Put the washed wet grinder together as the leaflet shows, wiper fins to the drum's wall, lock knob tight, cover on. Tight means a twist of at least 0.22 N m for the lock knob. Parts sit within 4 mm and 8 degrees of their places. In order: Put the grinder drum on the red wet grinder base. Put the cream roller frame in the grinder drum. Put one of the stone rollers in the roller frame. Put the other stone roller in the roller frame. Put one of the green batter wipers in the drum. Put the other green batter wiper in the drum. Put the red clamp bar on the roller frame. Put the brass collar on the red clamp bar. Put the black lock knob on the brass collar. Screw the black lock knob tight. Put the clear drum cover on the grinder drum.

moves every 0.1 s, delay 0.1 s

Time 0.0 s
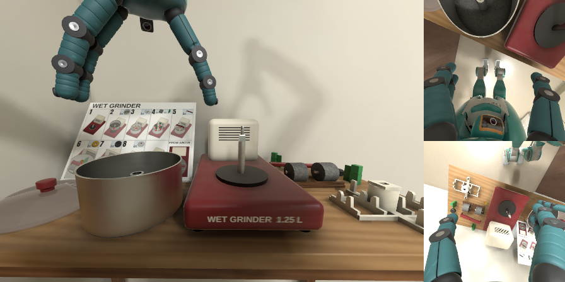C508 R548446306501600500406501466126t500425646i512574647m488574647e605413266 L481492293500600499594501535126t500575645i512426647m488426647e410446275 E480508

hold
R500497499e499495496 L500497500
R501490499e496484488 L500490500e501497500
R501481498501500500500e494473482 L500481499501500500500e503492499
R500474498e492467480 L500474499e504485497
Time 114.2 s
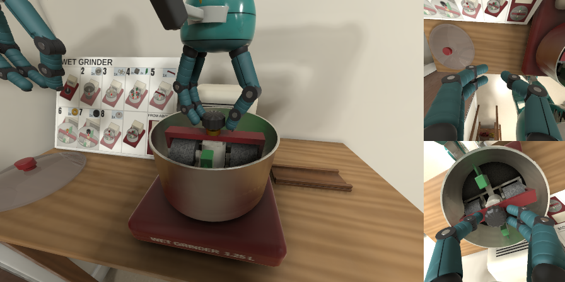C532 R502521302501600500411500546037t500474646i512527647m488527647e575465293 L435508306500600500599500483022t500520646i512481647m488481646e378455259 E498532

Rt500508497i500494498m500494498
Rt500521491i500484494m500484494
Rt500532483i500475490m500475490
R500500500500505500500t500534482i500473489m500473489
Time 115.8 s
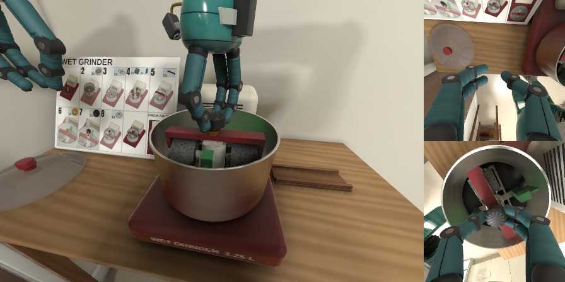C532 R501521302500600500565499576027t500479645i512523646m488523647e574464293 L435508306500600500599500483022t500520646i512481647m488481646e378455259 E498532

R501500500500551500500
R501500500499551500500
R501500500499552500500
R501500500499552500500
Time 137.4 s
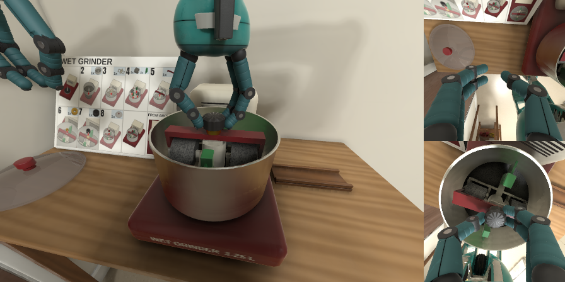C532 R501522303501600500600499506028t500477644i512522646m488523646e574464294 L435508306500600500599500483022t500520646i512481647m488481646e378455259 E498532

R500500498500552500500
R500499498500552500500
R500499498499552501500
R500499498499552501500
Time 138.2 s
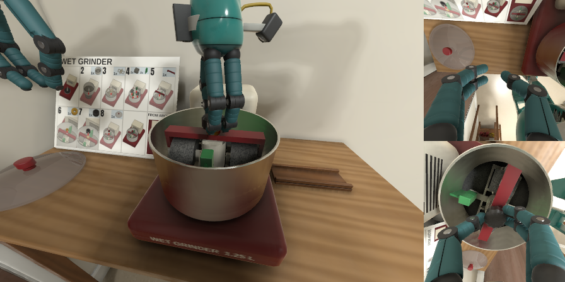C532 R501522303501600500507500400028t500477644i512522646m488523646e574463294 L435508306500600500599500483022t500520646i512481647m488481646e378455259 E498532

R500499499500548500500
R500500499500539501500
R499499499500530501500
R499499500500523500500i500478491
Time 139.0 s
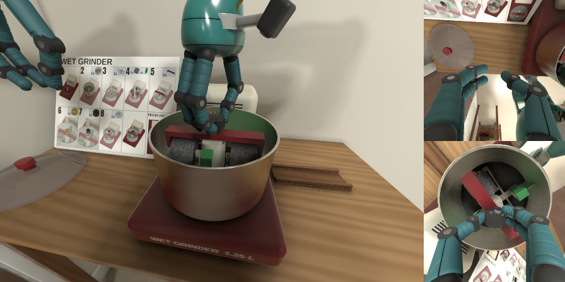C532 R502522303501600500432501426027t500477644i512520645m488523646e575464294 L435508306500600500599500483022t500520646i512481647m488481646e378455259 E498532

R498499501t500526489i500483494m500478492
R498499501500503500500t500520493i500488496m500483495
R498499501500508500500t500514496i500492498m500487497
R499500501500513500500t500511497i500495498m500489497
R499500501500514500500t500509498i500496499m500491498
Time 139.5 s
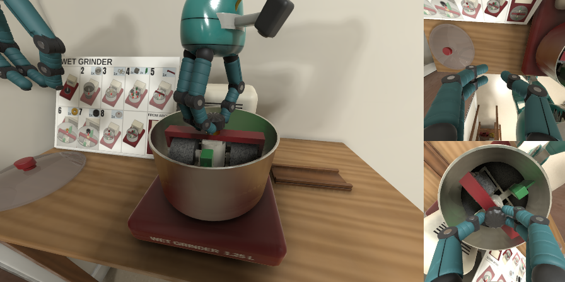C532 R502522303501600500428501431029t500477645i512521646m488523646e575464294 L435508306500600500599500483022t500520646i512481647m488481646e378455259 E498532

R499500500500513500500t500507498i500498499m500493498
R499500500500509500500t500506499i500499500m500494499
Rt500505499m500495499
Ri500501500
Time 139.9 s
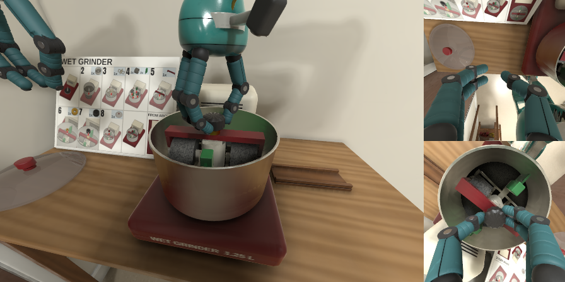C532 R502522303501600500418501442030t500475645i512521646m488524647e575464294 L435508306500600500599500483022t500520646i512481647m488481646e378455259 E498532

Rt500504499m500495499
Rt500503499m500497499 L498501500t500504500i500496500m500496500
Rt500501500i500499500m500499500 L489509502t500512500i500488500m500488500
R499499501t500499500i500499500m500501500 L478518504
Rt500498500i500501500m500502500 L468526505499500500500
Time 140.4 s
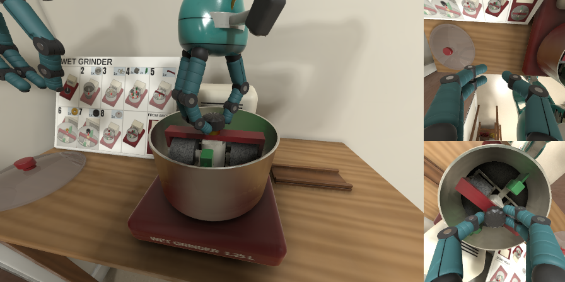C532 R502522303501600500418501443032t500474646i512523646m488524647e575463294 L432511307500600500599500483035t500527646i512475647m488475647e376456257 E498532

R500497501t500497500i500503500m500504500 L461531506
R501486500t500496500i500504500m500505500 L458533507
R505475499t500495500i500507500m500505500 L458533507
R519473494 L458534506500500500500
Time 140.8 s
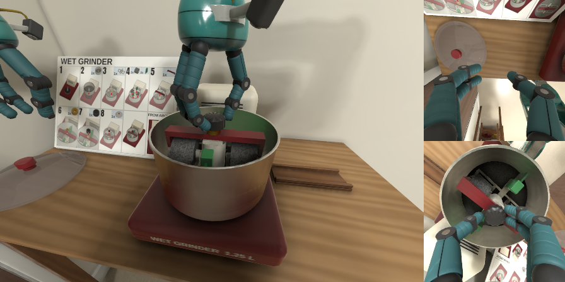C532 R502517303501600500418501443040t500471646i512526646m488529647e576460293 L415524310500600499599500483045t500532646i512469647m488469647e371460250 E498532

R535477490500500500500t500498500 L458534506
R547485487 L460533506500500500500e496507493
R552493485 L462531506
R553498484 L469524505
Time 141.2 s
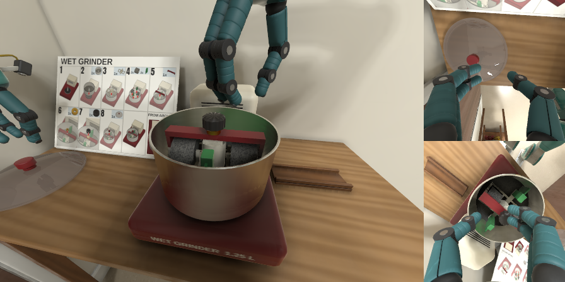C532 R515509299500600500418501443046t500468646i512531646m488531647e588457289 L400537312501600499599499484046t500532646i512469647m488469647e369463247 E498532

R553500484 L478518503
R554500484e550492463 L489509502
R554500484e547491458 L497503500
R553500485e544490453
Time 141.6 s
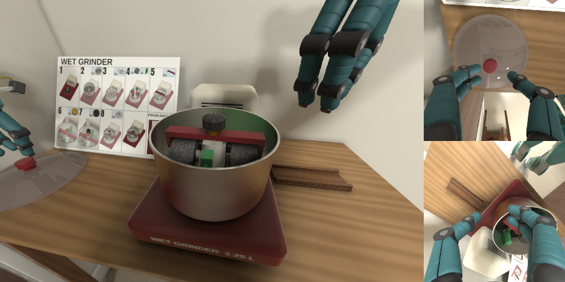C532 R541509291500600500418500443046t500468646i512531646m488531647e616453270 L390545314501600499599499484046t500532646i512469647m488469647e369466246 E498532

R549501486
R540501488 L500500500
R529500491500500500500
R515500496
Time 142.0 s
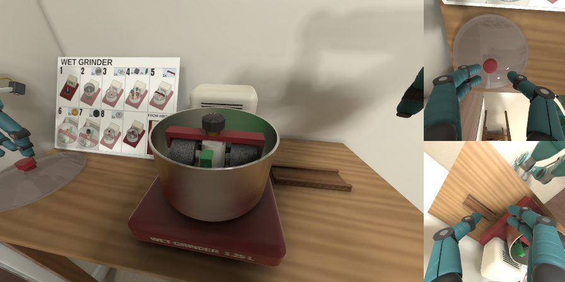C532 R559509285500600500418500443046t500468646i512531646m488531647e627450255 L389545314501600499599499484046t500532646i512469647m488469647e368466246 E498532

R504500499
hold
hold
L497510501499500500500
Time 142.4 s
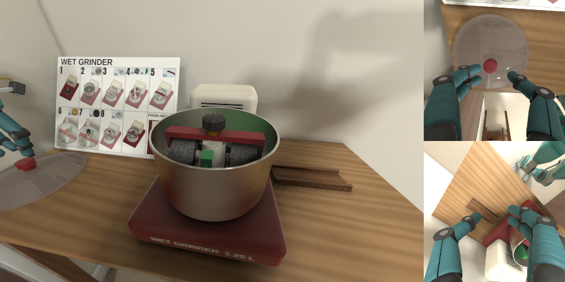C532 R563509284500600500418500443046t500468646i512531646m488531647e629449250 L390546314501600499599499484046t500532646i512469647m488469647e368466246 E498532

L494519502t500495500i500504500m500504500
L496524502t500487500i500512500m500512500
L498521501t500487500i500512500m500512500
L500513500t500488500i500512500m500512500
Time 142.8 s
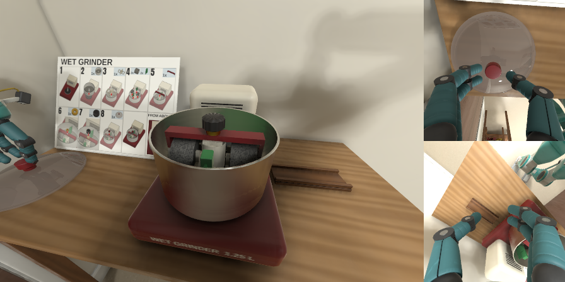C532 R563509284500600500418500443046t500468646i512531646m488531647e629449250 L388553315501600498599499484031t500524646i512476647m488476647e370471248 E498532

Lt500497500i500505500m500502500
Lt500492497i500505498m500505498
Lt500479490i500514494m500515494
Lt500468482i500523489m500524489
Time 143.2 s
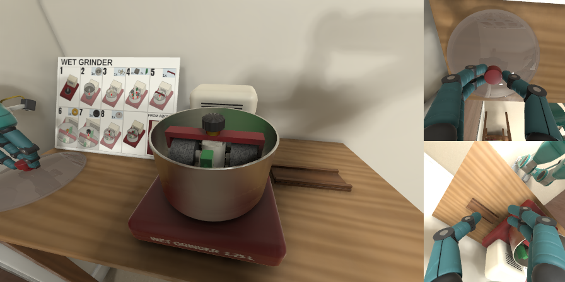C531 R563509284500600500418500443046t500468646i512531646m488531647e629449251 L388555315501600499599499484024t500521647i512480647m488479647e370471248 E498532

Lt500466480i500526488m500526488
L500499500m500527489
L500487500t500467482
L500472500
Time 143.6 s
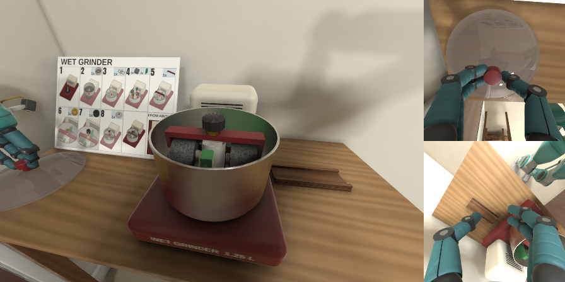C532 R563509284500600500418500443046t500468646i512531646m488531647e629449251 L388555315501600498599499484021t500518645i512481646m488480646e370471248 E498532

R501500500 L500461500m500527488
L500456501t500471484i500523490m500525489
L501454501t500468482i500526489m500527488
L503455500
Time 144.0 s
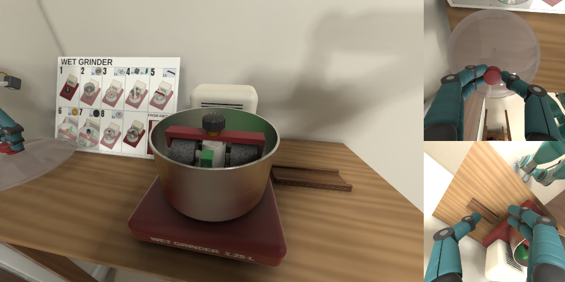C532 R563509284500600500418500443046t500468646i512531646m488531647e629449250 L388540315501600499599499484021t500518645i512481646m488480646e368465246 E498532

L510457499
L518460498
L528465497
L537470496
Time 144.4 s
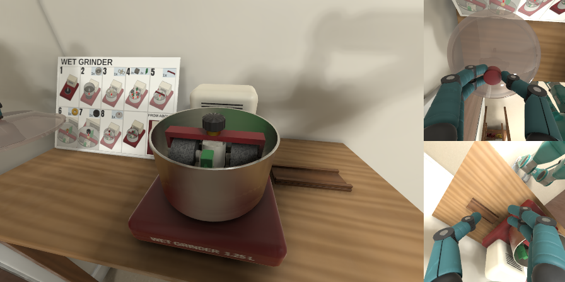C532 R563509284500600500418500443046t500468646i512531646m488531647e629449250 L392522314501600499599499483021t500518645i512481646m488480646e368458245 E498532

L546476496500500500500e508491513
L551482495
L553487494
L554490495
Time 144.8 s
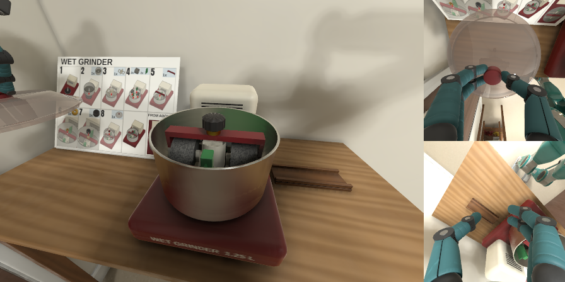C532 R563509284500600500418500443046t500468646i512531646m488531647e629449250 L411511312500600499599500484021t500518645i512481646m488480646e371454250 E498532

L554491495
L554491494
L554491494
L554491494e527496528
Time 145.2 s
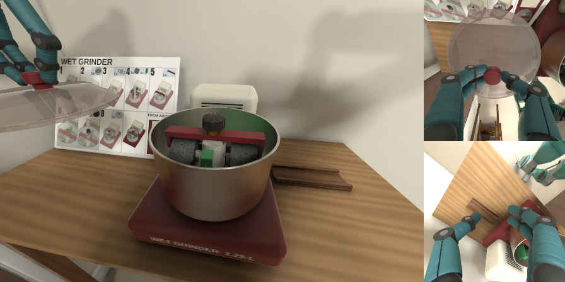C532 R563509284500600500418500443046t500468646i512531646m488531647e629449250 L434507309500600499599500483021t500518645i512481646m488480646e379455261 E498532

L555491493
L555491493
L554491494
L554491494501500500500
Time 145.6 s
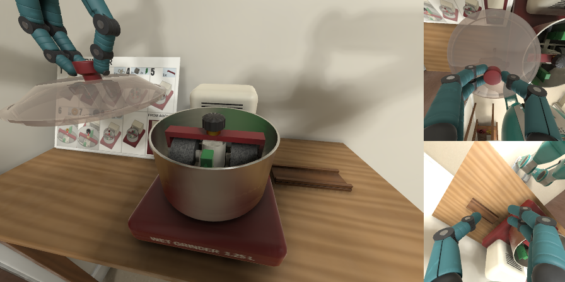C532 R563509284500600500418500443046t500468646i512531646m488531647e629449250 L458503306500600498599500483021t500518645i512481646m488480646e393454274 E498532

L554492494
L553493494
L551496494
L547500494
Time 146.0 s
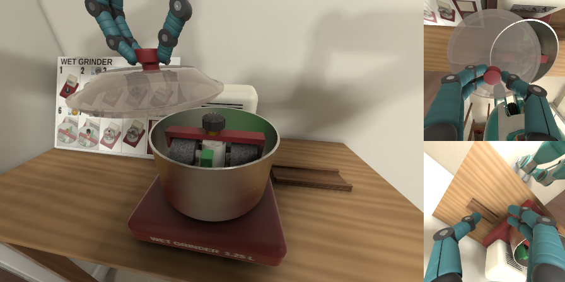C532 R563509284500600500418500443046t500468646i512531646m488531647e629449250 L481499304499600499599501484021t500518645i512481646m488480646e411452284 E498532

L540507495
L531514496
L517520498
L505522499
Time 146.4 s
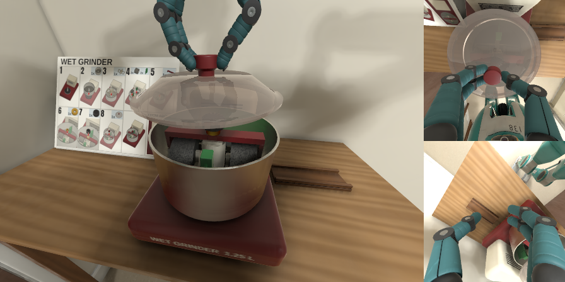C532 R563509284500600500418500443046t500468646i512531646m488531647e629449251 L499502302499600499599501483021t500518645i512481646m488480646e427453288 E498532

L500514499
L499505500
L500500500
hold
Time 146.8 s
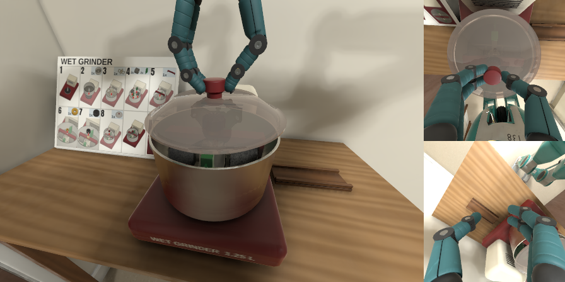C532 R563509284500600500418500443046t500468646i512531646m488531647e629449250 L500509301499600499599501483021t500518645i512481646m488480646e428456289 E498532

hold
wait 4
L500501500499500501500t500468483m500528487
L500503500499500502500
L500507500
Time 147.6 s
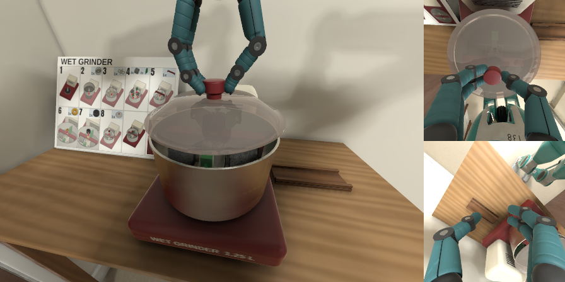C532 R563509284500600500418500443046t500468646i512531646m488531647e629449250 L500509301498600498599501483021t500518645i512481646m488480646e428456289 E498532

L500510500
L500511500
L500509500
L500505500
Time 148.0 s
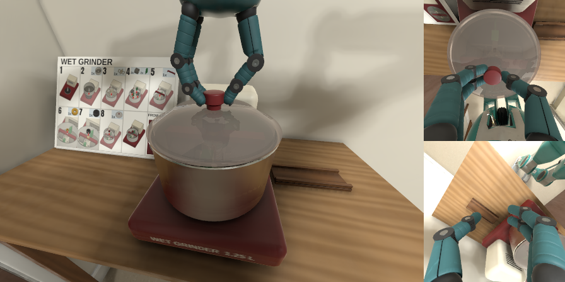C532 R563509284500600500418500443046t500468646i512531646m488531647e629449250 L500513301498600498599502483021t500518645i512481646m488480646e429458289 E498532

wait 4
Lt500483493i500514495m500515495
Lt500499500i500501500m500501500
Lt500501500i500499500m500499500
L500497500t500502500i500498500m500498500
L500487500t500503500i500497500m500497500
L497476500t500508500i500493500m500493500
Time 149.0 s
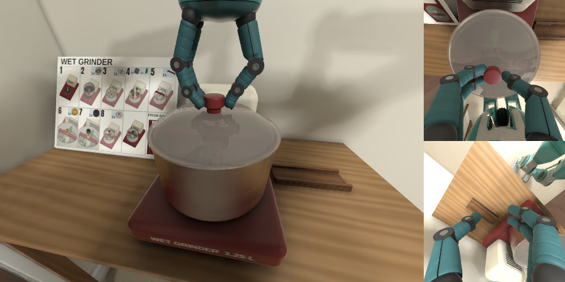C532 R563509284500600500418500443046t500468646i512531646m488531647e629449250 L500514301498600498599502483026t500521646i512478647m488477647e429459289 E498532

L485471498t500508500e487480495
L471471496t500504500i500498500m500498500
L460476495t500509500i500492500m500493500
L454482495t500516500i500485500m500485500
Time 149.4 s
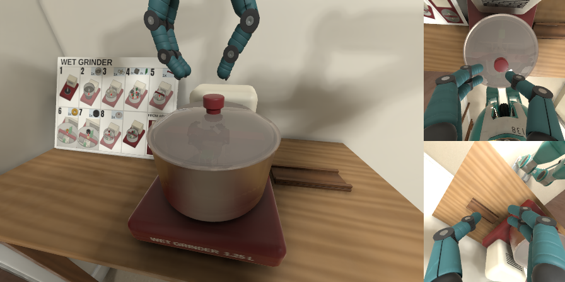C532 R563509284500600500418500443046t500468646i512531646m488531647e629449250 L494502301498600499599502484039t500528646i512473647m488472647e423452287 E498532

L452486494i500485500
L455489494
L463493495
L473495497
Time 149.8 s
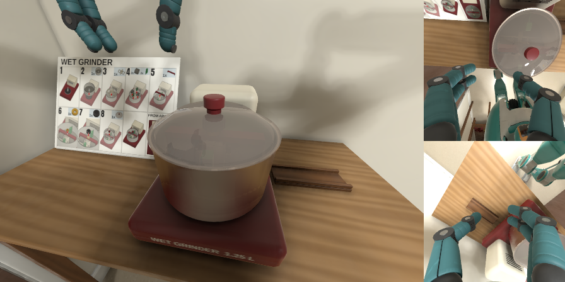C532 R563509284500600500418500443046t500468646i512531646m488531647e629449250 L474496298498600499599502483068t500543646i512459647m488458647e404449280 E498532

L486497498
hold
hold
hold
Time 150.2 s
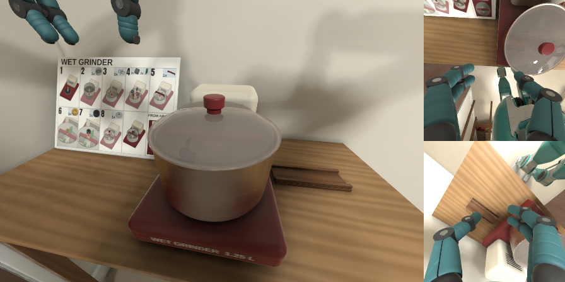C532 R563509284500600500418500443046t500468646i512531646m488531647e629449250 L466494297498600498599502483070t500544646i512457647m488457647e398449276 E498532

hold
hold
hold
hold
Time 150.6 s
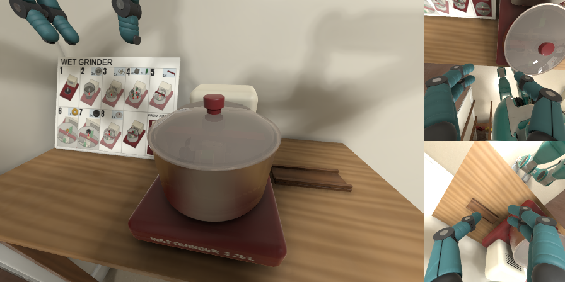C532 R563509284500600500418500443046t500468646i512531646m488531647e629449250 L467494297498600498599502483070t500544646i512457647m488457647e398449276 E498532

hold
hold
hold
hold
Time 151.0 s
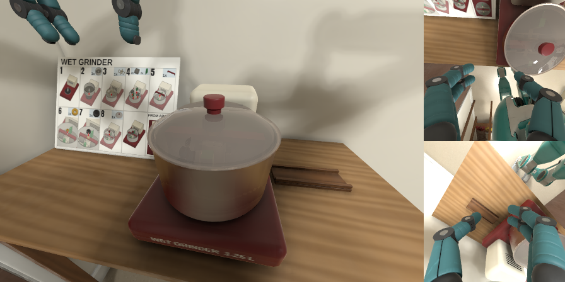C532 R563509284500600500418500443046t500468646i512531646m488531647e629449250 L467494297498600498599502483070t500544646i512457647m488457647e398449276 E498532

done
